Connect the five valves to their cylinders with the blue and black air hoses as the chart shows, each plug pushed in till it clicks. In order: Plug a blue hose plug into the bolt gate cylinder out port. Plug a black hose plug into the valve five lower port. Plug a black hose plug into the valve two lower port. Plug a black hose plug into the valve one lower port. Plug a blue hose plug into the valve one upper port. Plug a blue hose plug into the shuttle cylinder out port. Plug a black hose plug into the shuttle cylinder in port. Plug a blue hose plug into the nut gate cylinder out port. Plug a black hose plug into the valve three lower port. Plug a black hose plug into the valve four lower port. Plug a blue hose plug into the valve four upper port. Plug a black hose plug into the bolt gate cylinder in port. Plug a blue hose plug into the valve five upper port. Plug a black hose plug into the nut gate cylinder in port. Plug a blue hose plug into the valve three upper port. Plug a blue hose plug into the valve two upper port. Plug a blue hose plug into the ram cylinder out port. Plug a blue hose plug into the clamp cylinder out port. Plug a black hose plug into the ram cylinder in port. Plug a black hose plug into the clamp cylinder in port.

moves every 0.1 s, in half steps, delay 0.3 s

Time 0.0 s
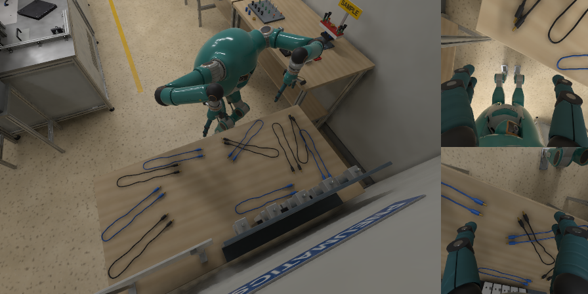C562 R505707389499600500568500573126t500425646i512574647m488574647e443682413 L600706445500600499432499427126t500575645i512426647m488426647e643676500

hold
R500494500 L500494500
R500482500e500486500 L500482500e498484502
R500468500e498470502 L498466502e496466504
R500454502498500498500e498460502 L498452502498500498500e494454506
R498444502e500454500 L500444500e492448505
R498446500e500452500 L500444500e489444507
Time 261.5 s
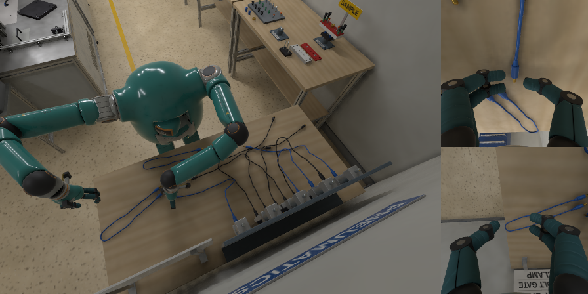C562 R380698291500600500592500540050t500466646i512533647m488533647e323646339 L454734305484599496524500403026t500522629i512479630m488479630e525655345

L506508502
L502510502
L500510500
L500510500
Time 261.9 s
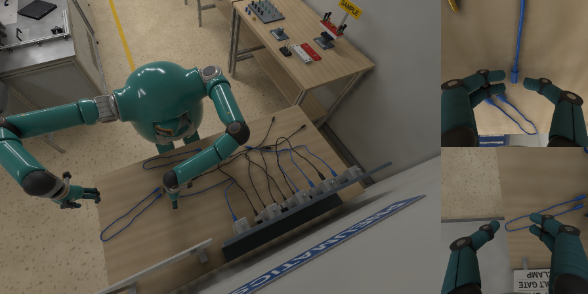C562 R380698291500600500592500540050t500466646i512533647m488533647e323646339 L456735305484599496525500403026t500522629i512479630m488479630e526655345

L500512500
L500512500
L500512500
L500510500
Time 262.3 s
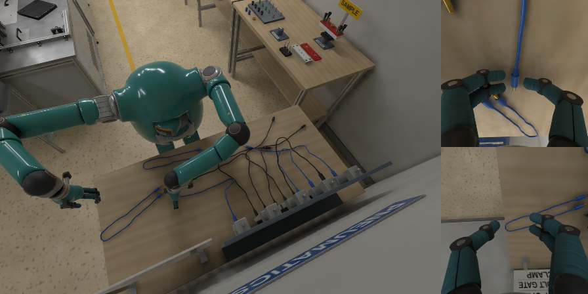C562 R380698291500600500592500540050t500466646i512533647m488533647e323646339 L456738305484599496524500403026t500522629i512479630m488479630e527656345

L502510500
L502510500
L500512500i500500501
L500498500
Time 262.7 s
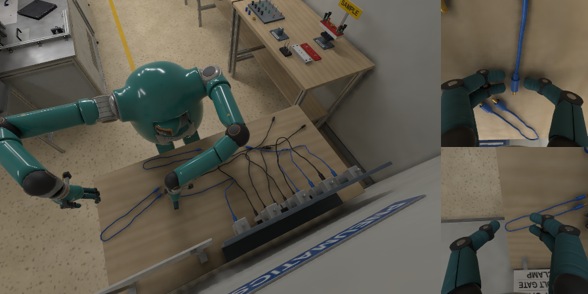C562 R380698291500600500592500540050t500466646i512533647m488533647e323646339 L456740306484599496524500403026t500522629i512479630m488479630e526658345

hold
Li500499502
hold
hold
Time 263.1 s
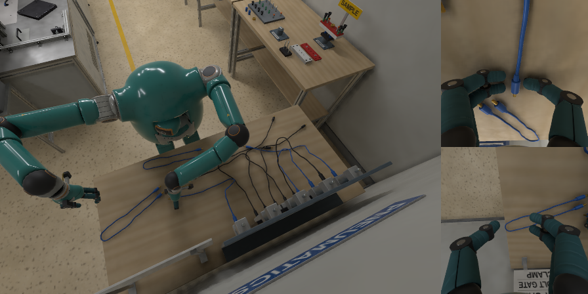C562 R380698291500600500592500540050t500466646i512533647m488533647e323646339 L456741306484599496525500403025t500522629i512480629m488479630e526659345

hold
L502502498t500495500i500505500m500505500
hold
Li500505500m500505500
Lt500497500i500505500m500505500
Lm500505500
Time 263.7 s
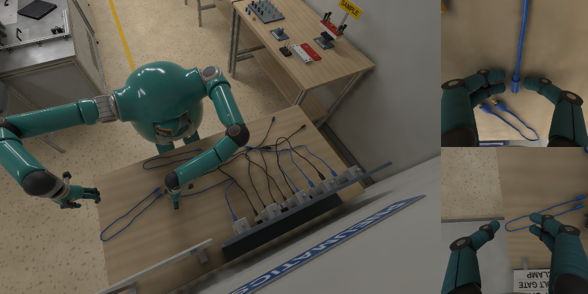C562 R380698291500600500592500540050t500466646i512533647m488533647e323646339 L456740306484599496524500403021t500520629i512481630m488481630e526658345

Lt500497500i500504500m500505500
Lt500497500i500504501m500505500
Lt500501500i500504501m500500501
Li500504501m500499500
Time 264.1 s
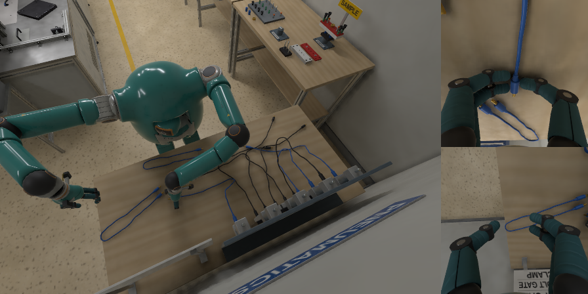C562 R380698291500600500592500540050t500466646i512533647m488533647e323646339 L457740305484599496525500403012t500516630i512487630m488487630e526659345

Lt500497498i500501499m500503498
Lt500491495i500504497m500507496
Lt500486492i500508495m500511494
Lt500486492i500510494m500512494
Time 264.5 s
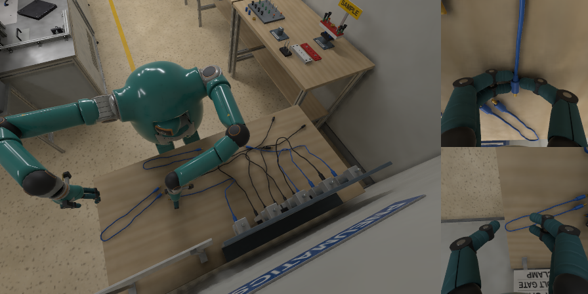C562 R380698291500600500592500540050t500466646i512533647m488533647e323646339 L457740306484599496525500403010t500516630i512490631m488488631e527658345

hold
L500490502i500510494
L500474502t500486491i500511494m500513493
L503454510500496500500
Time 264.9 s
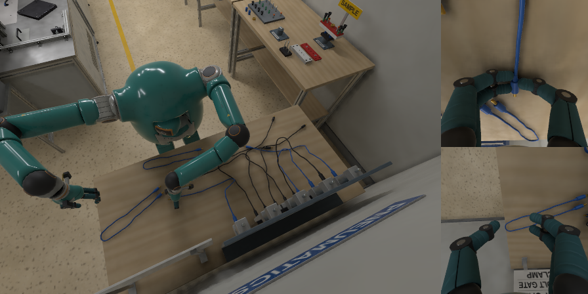C562 R380698291500600500592500540050t500466646i512533647m488533647e323646339 L457741305484599496525500403006t500513629i512491630m488489630e526659345

L508440529500492500500
L519430549500486500500e537442522
L534426568500478500500e552430535
L553428578502470500500e571432551
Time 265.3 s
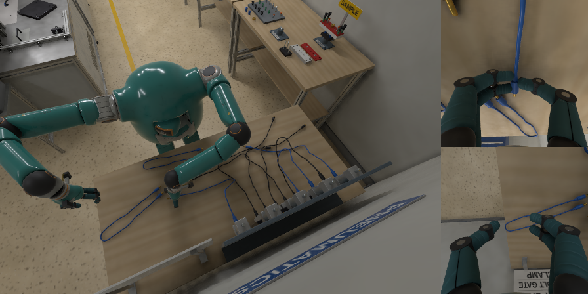C562 R380698291500600500592500540050t500466646i512533647m488533647e323646339 L457735306484599496526500403005t500513629i512491630m488489631e528655346

L573434577502464502500e578440563
L588442570502460500500e585446576
L596446564502458500500e584452588
L598448561502456500500
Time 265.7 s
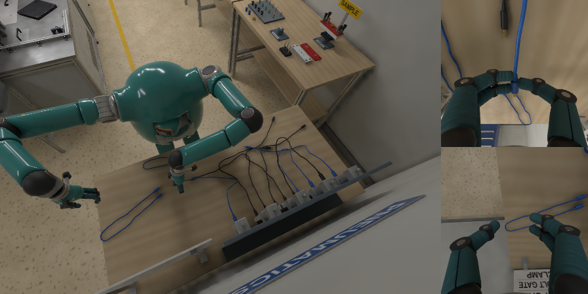C562 R380698291500600500592500540050t500466646i512533647m488533647e323646339 L464720320485599493540499408005t500513629i512491630m488489631e539642353

L603448557502454500500
L605450553502454500500
L605448547502452500500e562480624
L610450541502450500500e550488626
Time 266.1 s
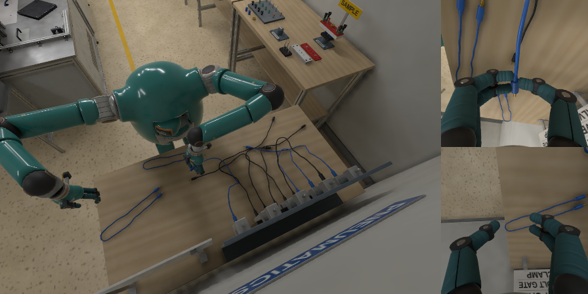C562 R380698291500600500592500540050t500466646i512533647m488533647e323646339 L484708334487598488566499425005t500513629i512491630m488489631e557631372

L614454532502450500500e540498623
L617462512502452498500
L619472488500452498500
L615490463500452498500
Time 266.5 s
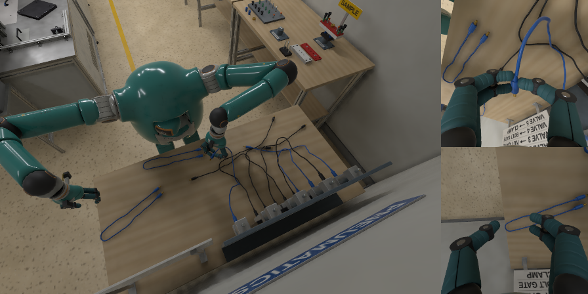C562 R380698291500600500592500540050t500466646i512533647m488533647e323646339 L506697344491598484588500453005t500513629i512491630m488489630e570628398

L608512441502452500500
L591534424500454498500
L569558418500458498500e496510444
L554574413500462498500
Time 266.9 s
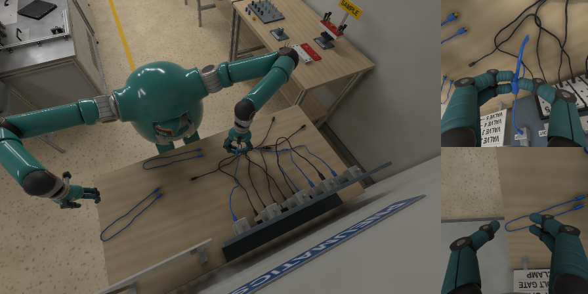C562 R380698291500600500592500540050t500466646i512533647m488533647e323646339 L531691343497598482599500487005t500513629i512491630m488489630e575631415

L544578409498464498500
L538574410498466498500
L536558414498472498500
L531546420498482498500e478526430
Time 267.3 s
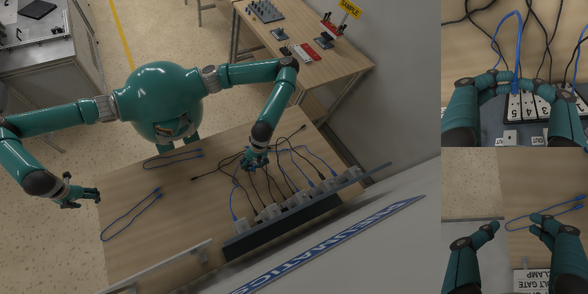C562 R380698291500600500592500540050t500466646i512533647m488533647e323645339 L548701326503599483598501519005t500513629i512491630m488489630e575634405

L527536430498490500500e478520440
L522526441
L517518455
L510512473
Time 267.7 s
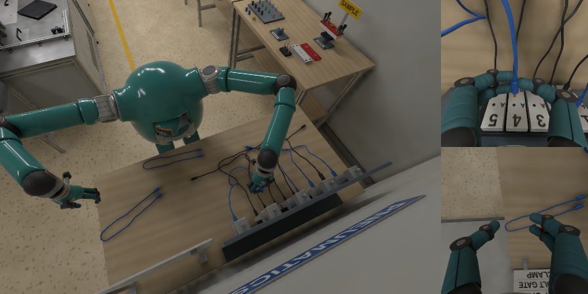C562 R380698291500600500592500540050t500466646i512533647m488533647e323645339 L556714308507599484592500538005t500513629i512491630m488489631e571640388

L503506488
L500500496
hold
hold
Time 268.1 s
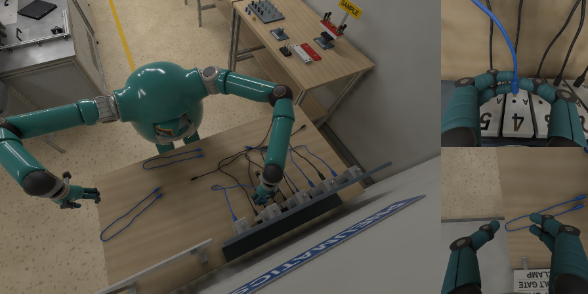C562 R380698291500600500592500540050t500466646i512533647m488533647e323646339 L560719298507598484592500540005t500513629i512491630m488489630e568644380

hold
hold
hold
L502498498
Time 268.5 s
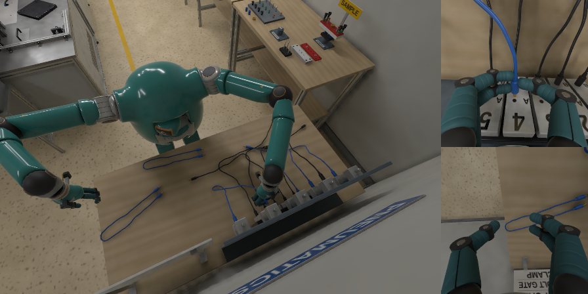C562 R380698291500600500592500540050t500466646i512533647m488533647e323646339 L560719298507598483592500540005t500513629i512491630m488489630e568644380

L502496496500504500500
L505494492500506500500
L505496492500506500500
L505500492
L505504492
L505506492
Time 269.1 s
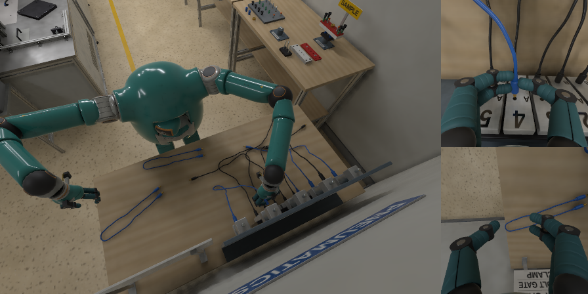C562 R380698291500600500592500540050t500466646i512533647m488533647e323646339 L561718297506598483593500538005t500513629i512491630m488489630e568644379

L505504492
L505502492
L503498492
L505498490
